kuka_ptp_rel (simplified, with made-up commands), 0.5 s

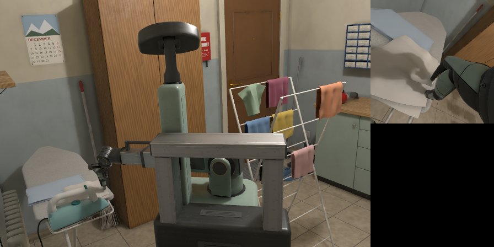R joints -82 87 94 94 -26 -60 47, 204 667 921, 0 0 -100, 74 67 0, 18, tips 15 22 125, 15 68 126, 6 43 74, -10 41 66. Torso joints 644. Camera -1105 -122 1656, 93 23 -28, 22 -97 -7

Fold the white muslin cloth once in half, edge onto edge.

PTP_REL {A1 -0.01, A2 -1.21, A3 0.8, A4 0.8, A5 -0.34, A6 1.08, A7 0.64}
GRIP(9.7)
SET_thumb({thumb_x 0.2, thumb_y 4.1, thumb_z -0.8})
SET_index({index_x 0.5, index_y -4.9, index_z -0.8})
SET_middle({middle_x 0.3, middle_y 0.8, middle_z -0.3})
SET_ring({ring_x 0.0, ring_y -1.0, ring_z -0.1})
